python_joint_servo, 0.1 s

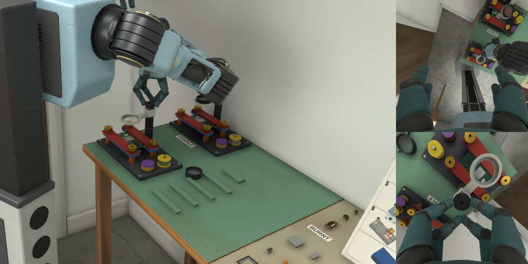R joints 56 21 -68 101 -120 103 139, 422 -38 155, -1 0 -100, -37 93 0, 24, tips 18 -20 130, 19 20 130, -19 3 131, -19 -6 130. L joints 128 36 -97 104 -57 97 -22, 397 108 438, 0 0 -100, 0 -100 0, 112, tips 19 66 131, 19 -66 131, -19 -66 131, -19 66 131. Torso joints 754. Base. Camera -737 -825 759, 79 42 -45, 50 -86 8
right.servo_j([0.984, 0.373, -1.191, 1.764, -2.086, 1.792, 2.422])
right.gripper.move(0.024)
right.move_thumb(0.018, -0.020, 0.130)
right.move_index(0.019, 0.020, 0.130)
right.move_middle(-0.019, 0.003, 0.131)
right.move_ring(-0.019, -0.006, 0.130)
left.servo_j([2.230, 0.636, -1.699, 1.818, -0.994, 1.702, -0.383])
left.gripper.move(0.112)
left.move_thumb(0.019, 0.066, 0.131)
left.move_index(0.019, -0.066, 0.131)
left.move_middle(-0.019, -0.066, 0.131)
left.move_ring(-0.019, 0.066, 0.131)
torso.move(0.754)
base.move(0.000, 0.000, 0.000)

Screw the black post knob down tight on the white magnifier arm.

right.servo_j([0.942, 0.378, -1.147, 1.774, -2.127, 1.817, 2.734])
right.gripper.move(0.009)
right.move_thumb(0.019, -0.002, 0.123)
right.move_index(0.019, -0.011, 0.115)
right.move_middle(-0.019, -0.026, 0.111)
right.move_ring(-0.019, 0.023, 0.111)
left.servo_j([2.229, 0.635, -1.699, 1.817, -0.994, 1.702, -0.384])
